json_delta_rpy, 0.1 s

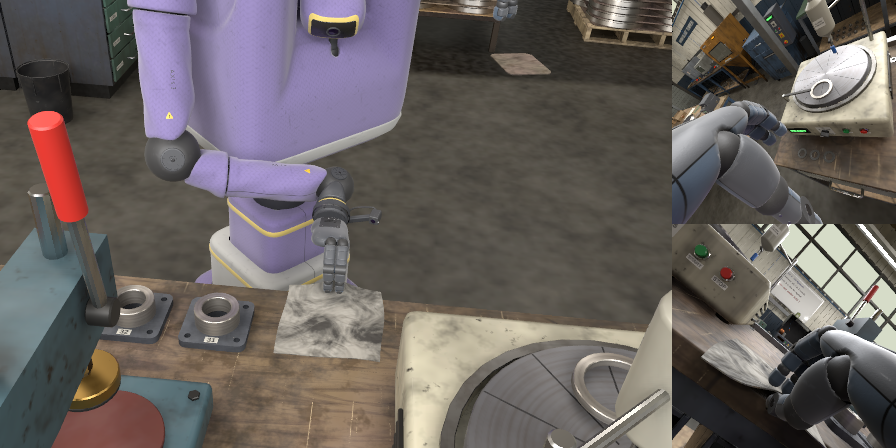R 407 -195 19, 46 -44 -77, 53 -55 64, 7, tips 17 27 105, 26 50 106, 7 50 106. L 476 -44 477, -1 0 -100, -100 0 1, 83, tips 17 11 104, 26 -92 107, 7 -92 107. Camera 1016 -769 718, -60 56 -57, 65 76 6

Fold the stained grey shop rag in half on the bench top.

{"right": {"position": {"x": 0.0, "y": -1.3, "z": 2.0}, "rotation": {"roll": 0.1, "pitch": 0.5, "yaw": 0.0}, "grip": 0.00, "thumb": {"thumb_x": -0.4, "thumb_y": 1.9, "thumb_z": -0.5}, "index": {"index_x": 0.0, "index_y": -1.2, "index_z": 0.1}, "middle": {"middle_x": 0.0, "middle_y": -1.2, "middle_z": 0.1}}}
